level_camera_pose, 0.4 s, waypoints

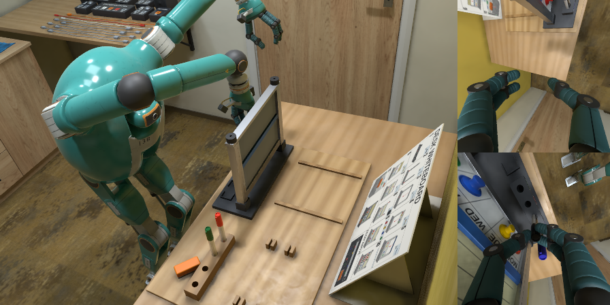R -55 823 1064, 4 100 0, -63 3 77, 5, tips 0 -11 146, 12 10 146, -12 11 147. L 41 641 1269, 40 89 -21, -78 46 43, 45, tips 0 32 146, 12 -30 146, -12 -30 147. Base. Camera 980, -9 65 75, 99 14 0
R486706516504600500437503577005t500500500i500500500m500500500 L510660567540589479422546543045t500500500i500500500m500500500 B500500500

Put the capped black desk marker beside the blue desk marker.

R486706516505600500437503577010t500497500i500503500m500503500 Lt500499500m500501500
